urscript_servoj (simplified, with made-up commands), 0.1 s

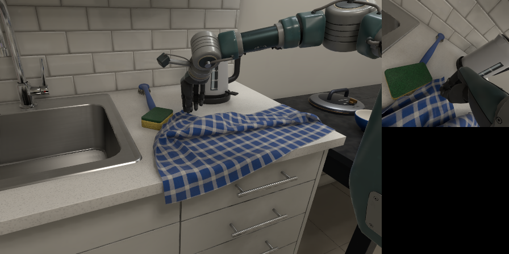R joints 101 9 -110 76 -114 70 -92, 662 63 41, 1 0 -100, 98 -21 1, 0, tips 14 44 124, 21 51 126, 4 49 125, -12 51 122, -28 52 109. Torso joints 661. Camera -32 380 354, 81 -39 -44, -41 -91 3
servoj([1.7651, 0.1569, -1.9133, 1.3291, -1.9862, 1.2130, -1.6127])
rq_move(255)
set_thumb([0.014, 0.044, 0.124])
set_index([0.021, 0.051, 0.126])
set_middle([0.004, 0.049, 0.125])
set_ring([-0.012, 0.051, 0.122])
set_little([-0.028, 0.052, 0.109])
set_torso([0.661])

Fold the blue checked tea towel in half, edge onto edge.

servoj([1.7925, 0.1700, -1.8985, 1.3719, -1.9616, 1.2448, -1.6066])
rq_move(245)
set_thumb([0.015, 0.038, 0.124])
set_index([0.022, 0.056, 0.125])
set_middle([0.004, 0.057, 0.125])
set_ring([-0.012, 0.056, 0.122])
set_little([-0.028, 0.058, 0.109])
